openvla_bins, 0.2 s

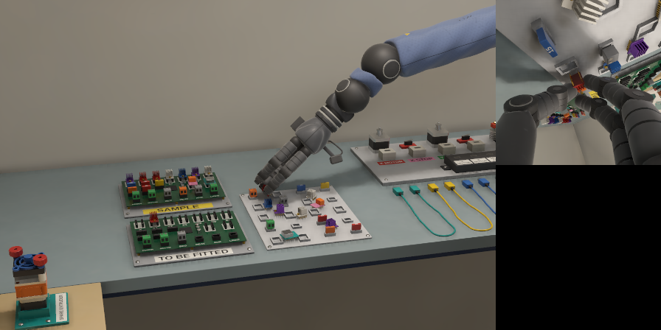R 43 36 1814, -70 71 6, -9 0 -100, 1, tips 0 -13 177, 15 15 179, -15 6 176. Base. Camera 774, -1 -92 -39

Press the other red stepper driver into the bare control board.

130 129 129 128 128 128 1 128 128 128 128 128 128 128 128 128 128 128 128
